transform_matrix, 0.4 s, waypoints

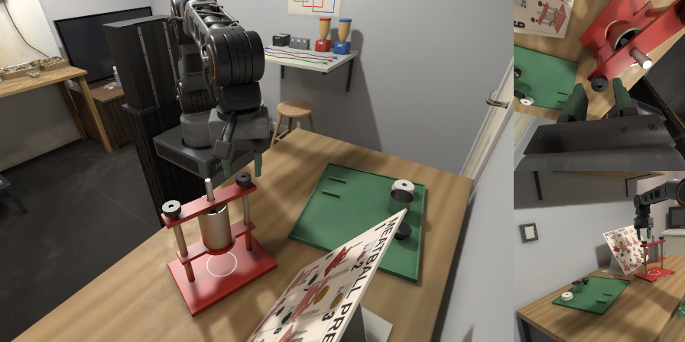R 511 -285 244, 0 -1 -100, -78 -63 1, 42. Base. Camera 811 -605 545, -52 62 -58, 78 62 -4
matrix: 0.631 -0.775 -0.001 0.511 -0.775 -0.631 -0.007 -0.285 0.004 0.006 -1.000 0.244; gripper: 0.042
base: 0.000 0.000 0.000

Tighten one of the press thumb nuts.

matrix: 0.697 -0.717 0.011 0.510 -0.717 -0.697 0.006 -0.284 0.003 -0.012 -1.000 0.220
